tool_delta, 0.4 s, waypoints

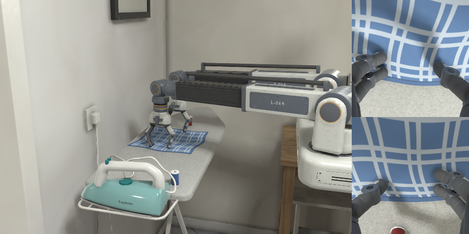R 3 555 1737, -2 100 0, -94 -2 35, 61, tips 0 -39 145, 12 39 146, -12 39 146. L -68 555 1518, -2 100 0, 94 2 -34, 61, tips 0 40 145, 12 -39 146, -12 -39 146. Camera 1451, 0 28 96, 100 0 0

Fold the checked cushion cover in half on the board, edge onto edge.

R500501504499499500485t500511499i500492500m500492500 L500500504501500500483t500488499i500509499m500509499
